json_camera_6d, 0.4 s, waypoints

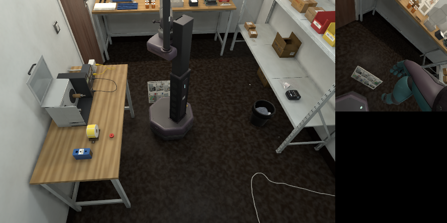R -52 -788 2135, 1 81 59, -8 -58 81, 67, tips 15 6 124, 21 88 125, 4 88 125, -12 89 121, -28 90 109. Base. Camera 2115, 0 -63 -77
{"arm": {"position": [-0.052, -0.788, 2.135], "rotation": [-0.997, 0.055, -0.053, -0.075, -0.583, 0.809], "gripper": 0.067, "thumb": [0.015, 0.006, 0.124], "index": [0.021, 0.088, 0.125], "middle": [0.004, 0.088, 0.125], "ring": [-0.012, 0.089, 0.121], "little": [-0.028, 0.090, 0.109]}, "base": [0.000, 0.000, 0.000]}

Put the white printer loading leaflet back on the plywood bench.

{"arm": {"position": [-0.052, -0.719, 2.220], "rotation": [-0.997, 0.055, -0.053, -0.075, -0.583, 0.809], "gripper": 0.068, "thumb": [0.015, 0.005, 0.124], "index": [0.021, 0.088, 0.125], "middle": [0.004, 0.088, 0.125], "ring": [-0.013, 0.089, 0.121], "little": [-0.028, 0.090, 0.109]}, "base": [0.000, 0.000, -0.001]}
